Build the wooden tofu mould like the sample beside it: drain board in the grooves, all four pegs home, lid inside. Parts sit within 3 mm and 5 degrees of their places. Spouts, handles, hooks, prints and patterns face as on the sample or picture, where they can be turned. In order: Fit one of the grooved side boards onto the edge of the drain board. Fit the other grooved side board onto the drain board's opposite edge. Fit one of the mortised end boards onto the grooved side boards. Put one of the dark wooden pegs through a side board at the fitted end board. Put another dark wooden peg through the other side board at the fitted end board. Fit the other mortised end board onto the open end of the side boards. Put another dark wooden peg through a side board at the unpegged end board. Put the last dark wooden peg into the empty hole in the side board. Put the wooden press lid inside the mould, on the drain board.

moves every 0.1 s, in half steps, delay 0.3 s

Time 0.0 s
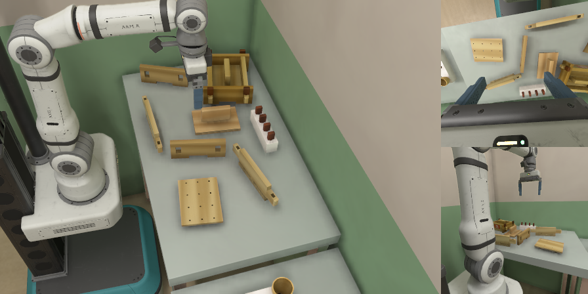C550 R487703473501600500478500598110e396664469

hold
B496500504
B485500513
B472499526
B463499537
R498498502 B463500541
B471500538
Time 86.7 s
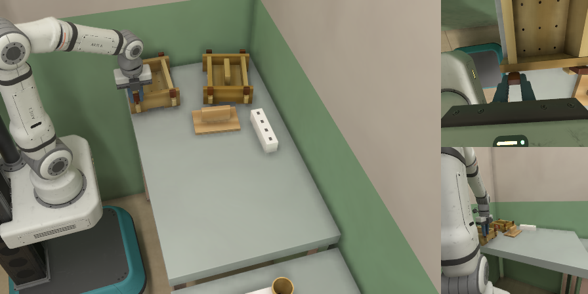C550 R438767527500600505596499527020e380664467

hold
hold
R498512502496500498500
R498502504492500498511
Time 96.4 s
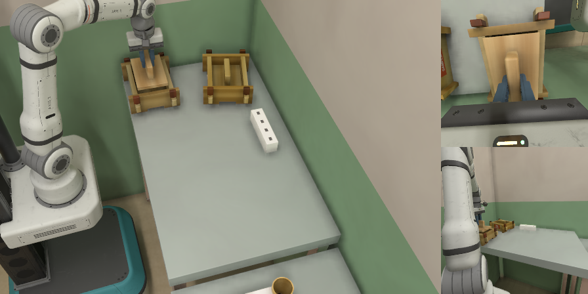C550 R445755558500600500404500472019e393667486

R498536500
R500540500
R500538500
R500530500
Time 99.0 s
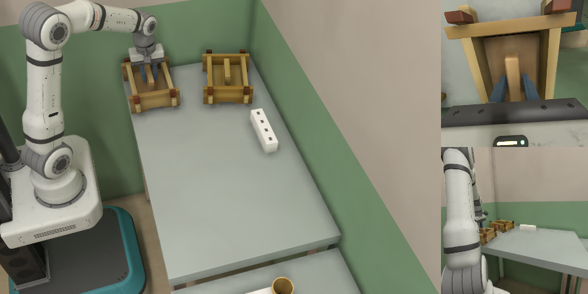C550 R445770558501600500404501472029e397669491

R500422500
R500410500
R498414500
R498428500
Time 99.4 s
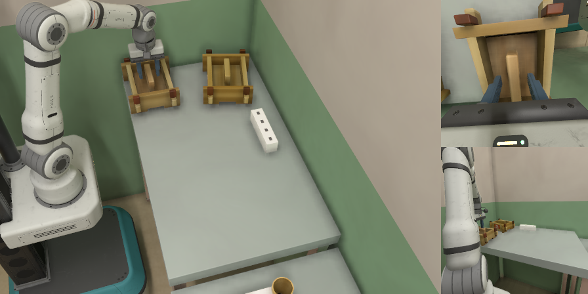C550 R445764558501600500404501472048e395668488

R500450500
R500474500
hold
R500498500
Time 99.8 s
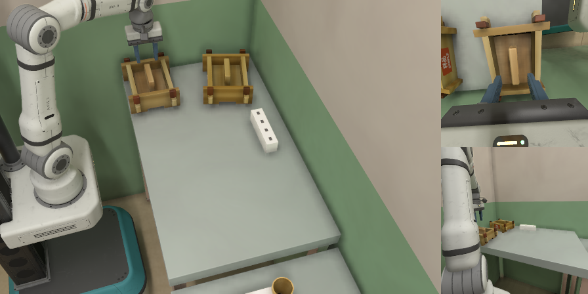C550 R444747558501600500404501472048e392667484

hold
hold
hold
hold
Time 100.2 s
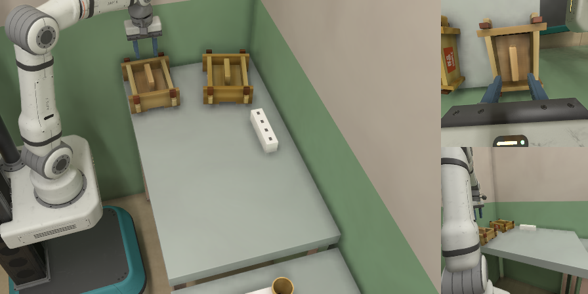C550 R444743558501600500404501473048e391667483

hold
hold
hold
hold
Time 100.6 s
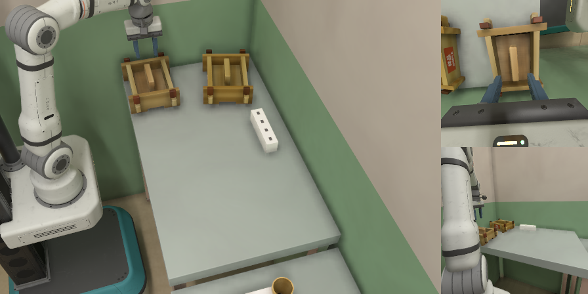C550 R445743558501600500404501473048e392667483

hold
hold
hold
hold
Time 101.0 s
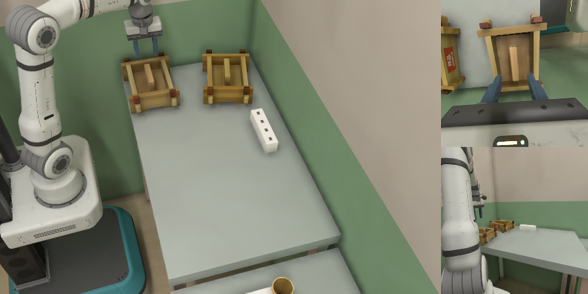C550 R445743558501600500404501473048e392667483

done
